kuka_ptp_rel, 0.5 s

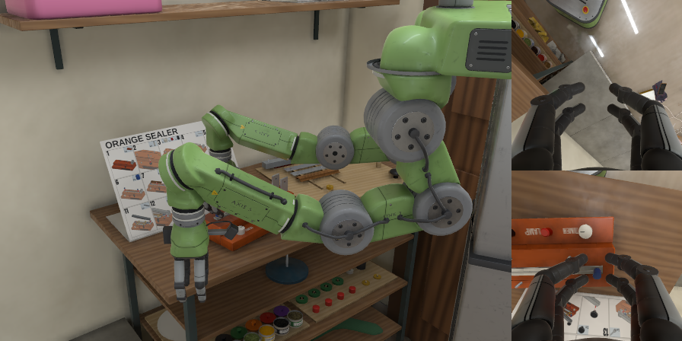R joints -17 14 57 36 128 137 76, 572 -43 98, 0 0 -100, 35 94 0, 24, tips 18 -20 147, 18 20 147, -18 22 147, -18 -21 146. L joints 25 -27 91 54 106 164 16, 423 360 144, 0 0 -100, -43 90 0, 35, tips 18 25 147, 18 -25 147, -18 -25 147, -18 25 147. Torso joints 689. Base. Camera -12 1027 716, 38 -84 -38, -91 -41 -1

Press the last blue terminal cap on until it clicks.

R: PTP_REL {A1 0.05, A2 0.31, A3 0.30, A4 -0.35, A5 -0.34, A6 0.47, A7 -0.38}
R: GRIP(5.2)
R: SET_thumb({thumb_x 0.0, thumb_y 8.3, thumb_z 0.0})
R: SET_index({index_x 0.0, index_y -8.9, index_z 0.0})
R: SET_middle({middle_x 0.0, middle_y -9.3, middle_z 0.1})
R: SET_ring({ring_x 0.0, ring_y 8.0, ring_z 0.0})
L: GRIP(35.1)
